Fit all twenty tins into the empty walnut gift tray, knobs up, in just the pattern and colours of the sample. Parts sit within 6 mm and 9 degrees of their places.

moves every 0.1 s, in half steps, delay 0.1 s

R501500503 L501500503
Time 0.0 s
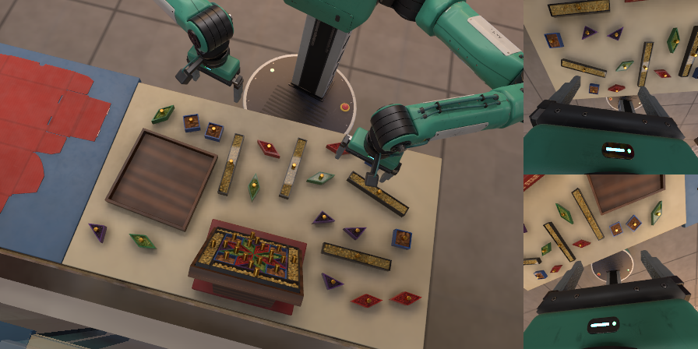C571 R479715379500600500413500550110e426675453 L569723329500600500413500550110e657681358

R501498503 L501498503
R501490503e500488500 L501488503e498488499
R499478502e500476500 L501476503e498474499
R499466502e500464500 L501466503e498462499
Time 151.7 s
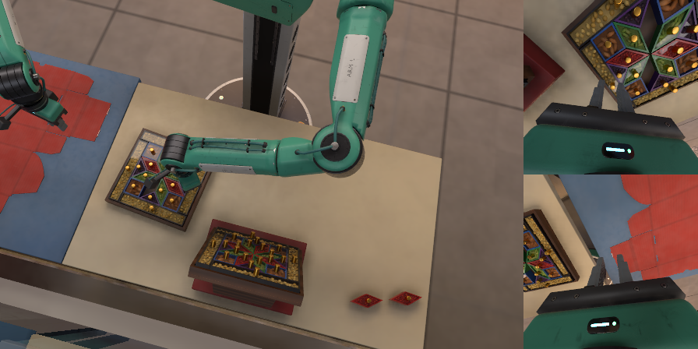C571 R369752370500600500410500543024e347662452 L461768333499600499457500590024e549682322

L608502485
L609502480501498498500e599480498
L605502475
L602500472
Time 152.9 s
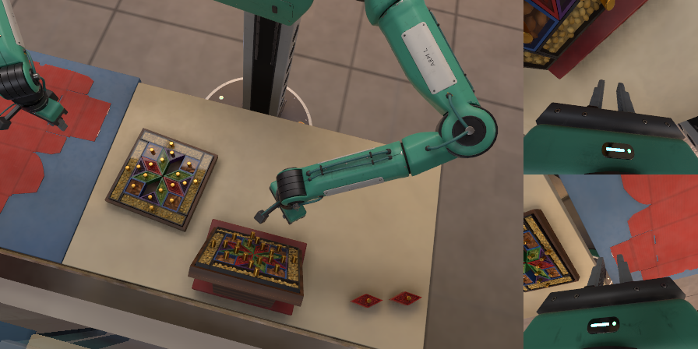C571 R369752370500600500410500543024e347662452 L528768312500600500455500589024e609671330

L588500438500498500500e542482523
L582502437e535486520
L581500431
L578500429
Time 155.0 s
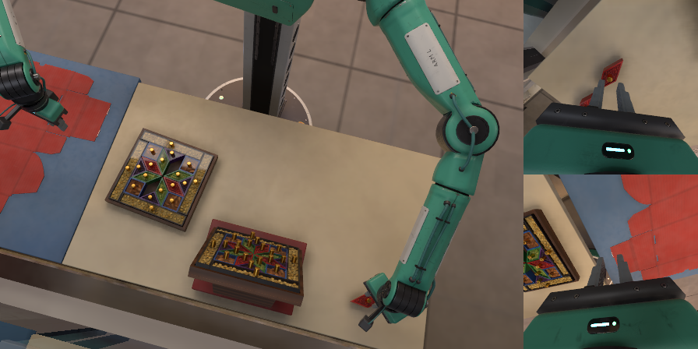C571 R369752370500600500410500543024e347662452 L584772253500600500452500588024e610675332

hold
hold
hold
L503516499
L504530498500498500500
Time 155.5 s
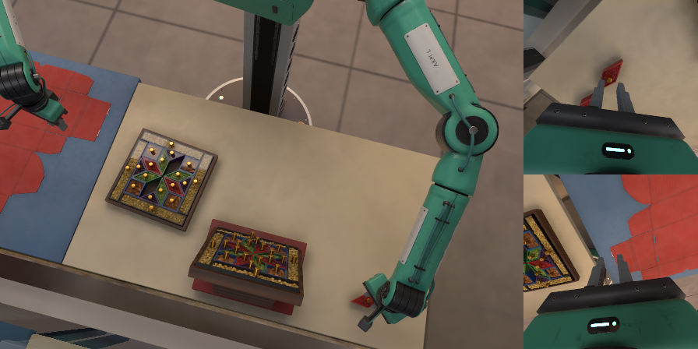C571 R369752370500600500410500543024e347662452 L584772253500600500452500588024e610675332

L501534498
L500528500
L502516501
L501506503
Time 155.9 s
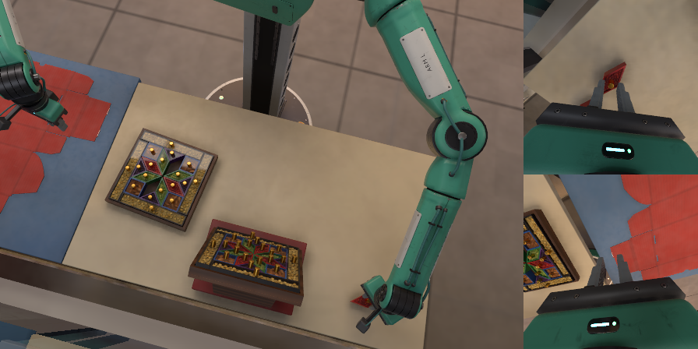C571 R369752370500600500410500543024e347662452 L584779252500600500452500588024e607679331

hold
hold
L502500501500500500476
hold
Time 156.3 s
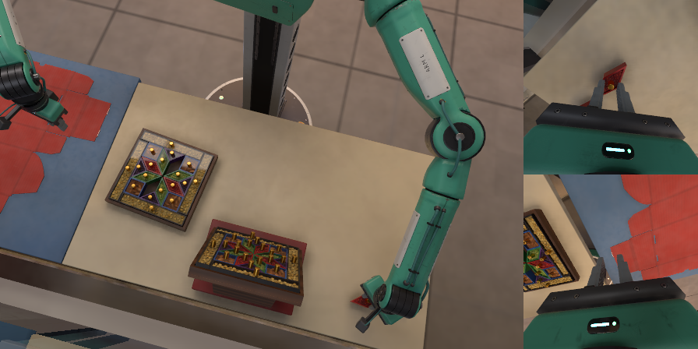C571 R369752370500600500410500543024e347662452 L584779252500600500452500588024e606680331

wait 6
L501500503
hold
L501500503
hold
hold
L501472503e512476500
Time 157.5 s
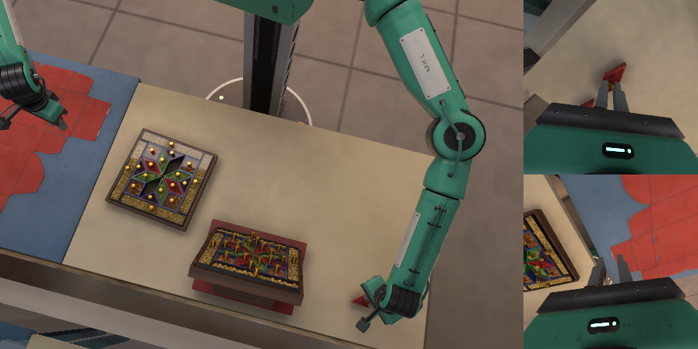C571 R369752370500600500410500543024e347662452 L584779252500600500452500588011e607680331

L497444508e528458504
L489428531500498500500e551450517
L479432558500494500500e562446526
L469452580500492500500
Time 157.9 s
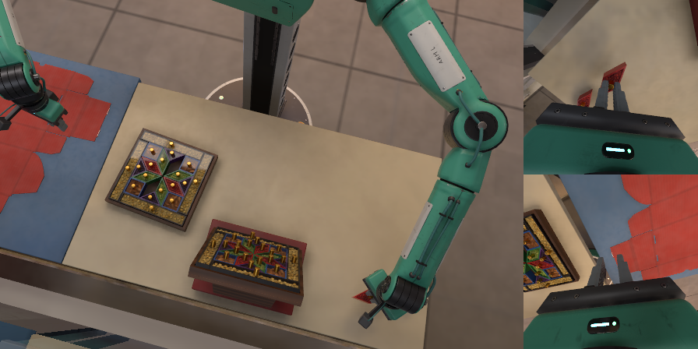C571 R369752370500600500410500543024e347662452 L583767256501600500451501587011e613672333

L461480596502490501500
L455496602502488501500
L450502601502488501500
L444502600502488501500
